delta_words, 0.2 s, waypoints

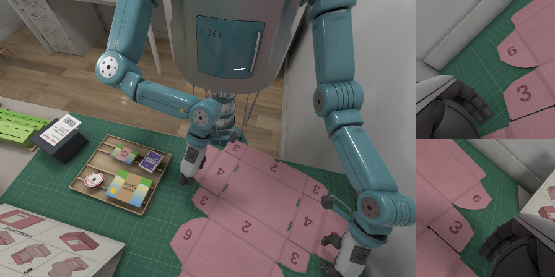R -32 580 219, 5 99 9, -52 10 -85, 36, tips 15 23 124, 21 72 125, 4 75 125. L 322 591 -4, 2 99 11, 20 -11 97, 36, tips 15 -22 124, 21 -72 125, 4 -75 125. Base. Camera 630, 1 86 52, 100 -1 0

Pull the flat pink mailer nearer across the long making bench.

R right 1 down 17 away 1 tipaway 0 open 1t500497500i500502500m500499500 L down 12 away 1 tipaway 0 open 3t500503501i500498501m500500501 B500500500
